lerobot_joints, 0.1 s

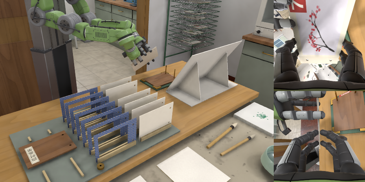R joints -2 -18 87 21 81 -112 79, 491 -8 146, -6 69 -72, 76 -44 -48, 2, tips 18 -9 146, 18 9 146, -18 9 147, -18 -9 147. L joints -2 -48 66 76 47 -51 -62, 536 84 141, 74 -41 -53, -10 71 -70, 119, tips 18 68 148, 18 -67 147, -18 -67 147, -18 68 147. Torso joints 811. Base. Camera 979 -1184 651, -33 81 -49, 92 39 2
{"right_j1.pos": -2.1, "right_j2.pos": -18.1, "right_j3.pos": 87.5, "right_j4.pos": 21.0, "right_j5.pos": 80.6, "right_j6.pos": -112.1, "right_j7.pos": 79.2, "right_grip.pos": 2, "right_thumb_x.pos": 18.5, "right_thumb_y.pos": -9.1, "right_thumb_z.pos": 146.3, "right_index_x.pos": 18.4, "right_index_y.pos": 9.3, "right_index_z.pos": 146.4, "right_middle_x.pos": -18.4, "right_middle_y.pos": 9.3, "right_middle_z.pos": 147.2, "right_ring_x.pos": -18.4, "right_ring_y.pos": -8.9, "right_ring_z.pos": 147.2, "left_j1.pos": -2.1, "left_j2.pos": -48.4, "left_j3.pos": 66.5, "left_j4.pos": 76.2, "left_j5.pos": 47.1, "left_j6.pos": -51.4, "left_j7.pos": -62.0, "left_grip.pos": 94, "left_thumb_x.pos": 18.4, "left_thumb_y.pos": 67.9, "left_thumb_z.pos": 147.5, "left_index_x.pos": 18.4, "left_index_y.pos": -67.2, "left_index_z.pos": 147.4, "left_middle_x.pos": -18.4, "left_middle_y.pos": -67.1, "left_middle_z.pos": 147.5, "left_ring_x.pos": -18.4, "left_ring_y.pos": 67.5, "left_ring_z.pos": 147.4, "t1.pos": 811.2, "forward.pos": 0.0, "left.pos": 0.0, "turn_left.pos": 0.0}

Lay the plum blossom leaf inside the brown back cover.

{"right_j1.pos": -0.5, "right_j2.pos": -18.8, "right_j3.pos": 89.2, "right_j4.pos": 20.6, "right_j5.pos": 81.3, "right_j6.pos": -114.5, "right_j7.pos": 79.7, "right_grip.pos": 9, "right_thumb_x.pos": 18.4, "right_thumb_y.pos": -15.1, "right_thumb_z.pos": 146.3, "right_index_x.pos": 18.4, "right_index_y.pos": 15.3, "right_index_z.pos": 146.4, "right_middle_x.pos": -18.4, "right_middle_y.pos": 16.3, "right_middle_z.pos": 146.2, "right_ring_x.pos": -18.4, "right_ring_y.pos": -15.9, "right_ring_z.pos": 146.2, "left_j1.pos": -2.8, "left_j2.pos": -48.3, "left_j3.pos": 67.0, "left_j4.pos": 75.6, "left_j5.pos": 45.2, "left_j6.pos": -51.3, "left_j7.pos": -60.1, "left_grip.pos": 83, "left_thumb_x.pos": 18.4, "left_thumb_y.pos": 49.6, "left_thumb_z.pos": 150.7, "left_index_x.pos": 18.4, "left_index_y.pos": -38.2, "left_index_z.pos": 151.3, "left_middle_x.pos": -18.4, "left_middle_y.pos": -38.3, "left_middle_z.pos": 151.5, "left_ring_x.pos": -18.4, "left_ring_y.pos": 38.1, "left_ring_z.pos": 151.0, "t1.pos": 811.5, "forward.pos": 0.0, "left.pos": -0.1, "turn_left.pos": 0.0}
